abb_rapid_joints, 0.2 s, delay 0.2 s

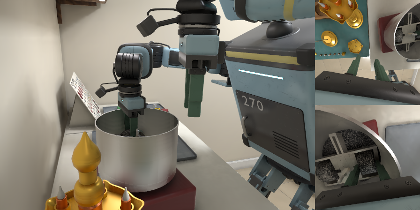R joints 120 28 -95 91 95 -88 61, 528 -119 978, 0 0 -100, 4 -100 0, 46. L joints 144 35 -100 94 -65 96 -144, 494 178 1147, 0 0 -100, -37 -93 0, 40. Torso joints 431. Base. Camera 699 511 1261, -37 -89 -28, -93 38 2
T_ROB_R: MoveAbsJ [119.9,27.6,-94.9,91.3,95.4,-88.0,60.9], vmax, fine, tool0;
T_ROB_R: g_MoveTo 45.6;
T_ROB_L: MoveAbsJ [144.5,35.4,-100.0,93.8,-64.9,96.3,-144.3], vmax, fine, tool0;
T_ROB_L: g_MoveTo 40.4;
Set_torso [431.2];
Set_base [0.0,0.0,0.0];

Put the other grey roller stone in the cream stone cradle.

T_ROB_R: MoveAbsJ [119.9,27.5,-94.9,91.2,95.4,-88.0,60.9], vmax, fine, tool0;
T_ROB_R: g_MoveTo 60.6;
Set_base [0.0,-0.1,0.0];
